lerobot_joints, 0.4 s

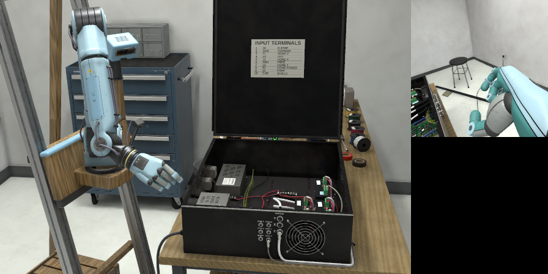R joints 61 10 9 143 -63 -53 74, 649 -281 1009, 61 45 -65, 74 -62 27, 26, tips 16 18 107, 16 74 107, 6 44 75, -10 40 66, -22 39 60. Torso joints 549. Camera 1310 -1493 1633, -40 85 -34, 91 42 -3
{"j1.pos": 60.6, "j2.pos": 10.1, "j3.pos": 9.2, "j4.pos": 142.9, "j5.pos": -63.4, "j6.pos": -52.6, "j7.pos": 74.4, "grip.pos": 27, "thumb_x.pos": 16.4, "thumb_y.pos": 17.8, "thumb_z.pos": 107.1, "index_x.pos": 16.4, "index_y.pos": 74.1, "index_z.pos": 107.5, "middle_x.pos": 5.9, "middle_y.pos": 43.7, "middle_z.pos": 74.6, "ring_x.pos": -9.8, "ring_y.pos": 40.4, "ring_z.pos": 66.3, "little_x.pos": -21.5, "little_y.pos": 38.7, "little_z.pos": 60.0, "t1.pos": 549.1}

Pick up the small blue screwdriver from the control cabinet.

{"j1.pos": 48.1, "j2.pos": 8.2, "j3.pos": 17.4, "j4.pos": 141.2, "j5.pos": -56.8, "j6.pos": -40.0, "j7.pos": 73.8, "grip.pos": 19, "thumb_x.pos": 16.4, "thumb_y.pos": 22.8, "thumb_z.pos": 106.1, "index_x.pos": 16.4, "index_y.pos": 69.1, "index_z.pos": 107.5, "middle_x.pos": 5.8, "middle_y.pos": 42.8, "middle_z.pos": 75.1, "ring_x.pos": -9.8, "ring_y.pos": 40.6, "ring_z.pos": 66.2, "little_x.pos": -21.3, "little_y.pos": 38.7, "little_z.pos": 60.0, "t1.pos": 549.1}
